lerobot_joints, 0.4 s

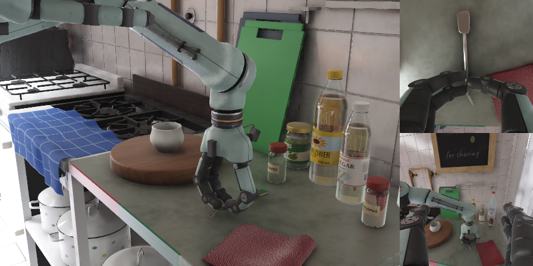R joints -24 15 -4 133 119 53 -85, 560 85 427, 57 82 -7, 82 -57 -9, 152, tips 0 -92 177, 15 90 178, -15 90 178. L joints 22 59 29 71 148 -74 5, 720 296 20, 1 0 -100, 78 -63 0, 0, tips 0 13 158, 15 -9 160, -15 -9 160. Torso joints 513. Camera 792 -493 429, -15 94 -30, 99 16 0
{"right_j1.pos": -23.7, "right_j2.pos": 15.1, "right_j3.pos": -4.3, "right_j4.pos": 132.6, "right_j5.pos": 118.9, "right_j6.pos": 52.8, "right_j7.pos": -85.1, "right_grip.pos": 100, "right_thumb_x.pos": 0.0, "right_thumb_y.pos": -91.8, "right_thumb_z.pos": 176.7, "right_index_x.pos": 15.2, "right_index_y.pos": 90.1, "right_index_z.pos": 178.2, "right_middle_x.pos": -15.2, "right_middle_y.pos": 90.1, "right_middle_z.pos": 178.2, "left_j1.pos": 21.5, "left_j2.pos": 59.4, "left_j3.pos": 29.4, "left_j4.pos": 70.6, "left_j5.pos": 148.3, "left_j6.pos": -74.5, "left_j7.pos": 4.9, "left_grip.pos": 0, "left_thumb_x.pos": 0.0, "left_thumb_y.pos": 12.7, "left_thumb_z.pos": 158.3, "left_index_x.pos": 15.2, "left_index_y.pos": -9.3, "left_index_z.pos": 159.6, "left_middle_x.pos": -15.2, "left_middle_y.pos": -9.4, "left_middle_z.pos": 159.5, "t1.pos": 513.0}

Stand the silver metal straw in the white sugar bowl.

{"right_j1.pos": -23.7, "right_j2.pos": 15.1, "right_j3.pos": -4.3, "right_j4.pos": 132.6, "right_j5.pos": 118.9, "right_j6.pos": 52.7, "right_j7.pos": -85.1, "right_grip.pos": 100, "right_thumb_x.pos": 0.0, "right_thumb_y.pos": -91.7, "right_thumb_z.pos": 176.7, "right_index_x.pos": 15.2, "right_index_y.pos": 90.1, "right_index_z.pos": 178.2, "right_middle_x.pos": -15.2, "right_middle_y.pos": 90.1, "right_middle_z.pos": 178.2, "left_j1.pos": 21.3, "left_j2.pos": 58.7, "left_j3.pos": 29.6, "left_j4.pos": 70.5, "left_j5.pos": 149.1, "left_j6.pos": -75.5, "left_j7.pos": 5.0, "left_grip.pos": 0, "left_thumb_x.pos": 0.0, "left_thumb_y.pos": 10.3, "left_thumb_z.pos": 157.0, "left_index_x.pos": 15.2, "left_index_y.pos": -6.8, "left_index_z.pos": 158.6, "left_middle_x.pos": -15.2, "left_middle_y.pos": -8.6, "left_middle_z.pos": 158.9, "t1.pos": 513.0}
